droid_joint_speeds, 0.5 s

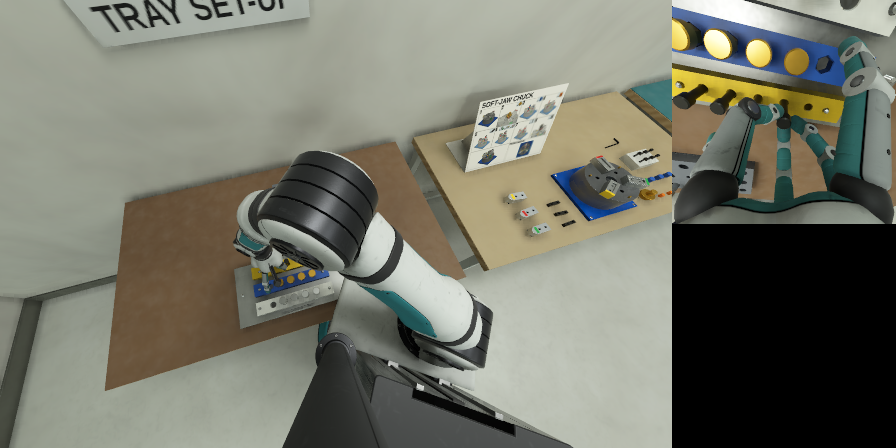R joints -83 39 113 0 28 1, 123 477 76, 0 0 -100, 15 99 0, 12, tips 0 -14 145, 89 -29 145, 8 11 146, -8 11 146, -93 -30 144. Torso joints 803. Base. Head 18 66. Camera -3 208 875, 39 12 -91, 30 -95 0

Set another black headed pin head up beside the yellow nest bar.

[0.00, 0.04, -0.01, 0.00, -0.03, 0.00, 1.00, 0.000, -0.035, 0.021, 0.000, 0.000, 0.000, 0.020, 0.028, 0.020, -0.018, 0.029, 0.019, 0.000, 0.000, 0.000, 0.000, 0.000, 0.000, 0.000, 0.00, 0.00]
